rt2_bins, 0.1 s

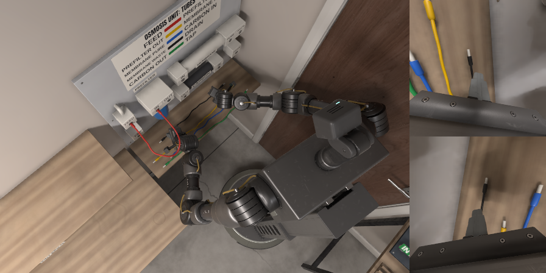R 639 -35 907, 59 -19 -79, -73 -54 -42, 0. L 570 302 907, 64 20 -74, 76 -21 61, 0. Base. Camera 84 414 2321, 25 -17 -95, -55 -83 1

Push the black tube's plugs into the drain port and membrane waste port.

0 133 127 122 128 128 128 255 134 127 122 128 128 128 255 128 128 128
